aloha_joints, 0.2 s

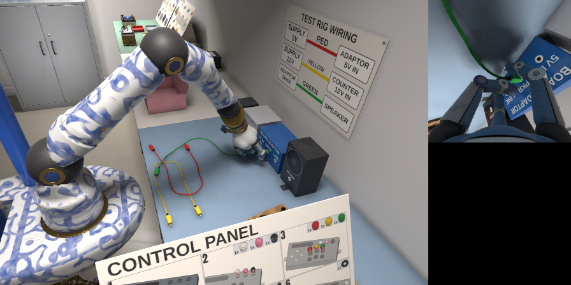R joints 2 44 25 100 -67 25 72, 636 137 32, 46 0 -89, 89 0 46, 29, tips 0 24 114, 19 11 147, -19 10 147. Torso joints 534. Base. Camera 231 -552 669, 27 75 -60, 95 -31 4
[0.031, 0.763, 0.432, 1.750, -1.173, 0.428, 1.258, 0.20, 0.000, 0.024, 0.114, 0.019, 0.011, 0.147, -0.019, 0.010, 0.147, 0.534, 0.000, 0.000, 0.000]

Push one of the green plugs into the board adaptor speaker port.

[0.032, 0.765, 0.433, 1.748, -1.171, 0.429, 1.255, 0.19, 0.000, 0.024, 0.114, 0.017, 0.010, 0.147, -0.017, 0.010, 0.147, 0.534, 0.000, 0.000, 0.000]
